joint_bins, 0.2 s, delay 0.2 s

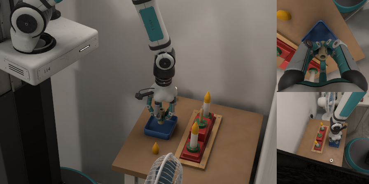R joints -33 43 117 0 20 -66, 433 245 63, 0 0 -100, -17 98 0, 18, tips 0 -16 146, 16 -5 146, 10 14 146, -11 14 146, -16 -5 146. Torso joints 766. Camera 1155 -908 1125, -48 66 -58, 80 59 2

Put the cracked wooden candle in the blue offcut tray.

128 132 126 128 126 128 5 128 125 130 132 126 130 131 132 131 125 132 131 124 127 131 128
